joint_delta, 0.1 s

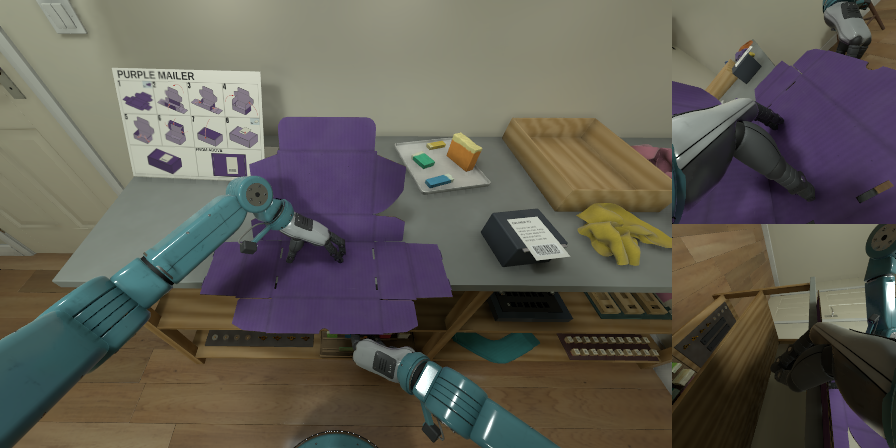R joints -2 32 -45 117 -1 -29 -31, 355 -71 737, 66 -1 -75, 17 98 13, 0, tips 12 43 122, 23 49 125, 4 52 125. L joints 53 18 -48 74 73 -72 -55, 513 49 815, 1 -3 -100, -3 100 -3, 96, tips 15 12 123, 21 -106 124, 4 -106 125. Torso joints 294. Base. Head 0 49. Camera 150 0 1347, 66 0 -75, 0 -100 0

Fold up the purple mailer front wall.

R502500500500502499500500t501500500i500502501m500498499 L500496494492492501504500t500499501i500500500m498499500 B500500500
